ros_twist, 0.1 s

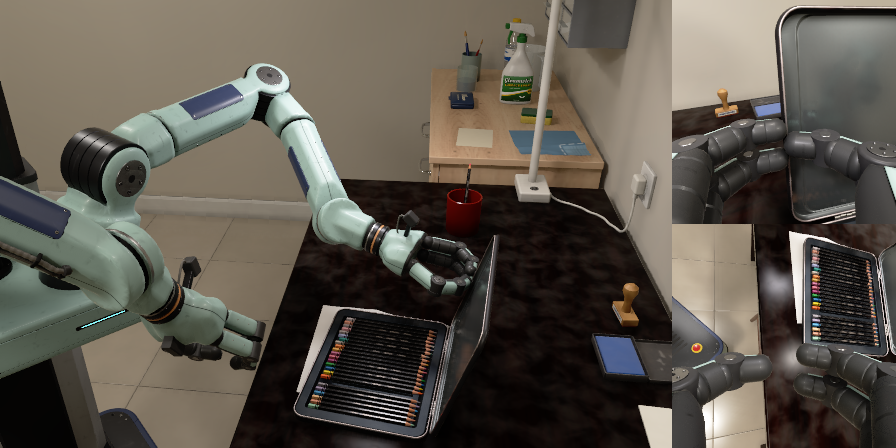R 452 236 150, -15 51 -85, 79 58 21, 20, tips 0 -22 159, 15 20 160, -15 20 160. L 511 699 116, 87 43 -22, 45 -89 4, 0, tips 0 12 159, 15 -7 159, -15 -7 160. Camera 1155 -83 785, -70 52 -48, 60 80 -2

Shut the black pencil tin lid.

right_twist: {linear: {x: 0.000, y: 0.000, z: 0.000}, angular: {x: 0.00, y: 0.00, z: 0.00}}
right_gripper: {position: 0.021}
right_thumb: {thumb_x: 0.000, thumb_y: 0.000, thumb_z: 0.000}
right_index: {index_x: 0.000, index_y: 0.000, index_z: 0.000}
right_middle: {middle_x: 0.000, middle_y: 0.000, middle_z: 0.000}
left_twist: {linear: {x: -0.058, y: -0.040, z: 0.010}, angular: {x: 0.40, y: -0.53, z: -0.01}}
left_gripper: {position: 0.000}
left_thumb: {thumb_x: 0.000, thumb_y: 0.000, thumb_z: 0.000}
left_index: {index_x: 0.000, index_y: 0.000, index_z: 0.000}
left_middle: {middle_x: 0.000, middle_y: 0.000, middle_z: 0.000}
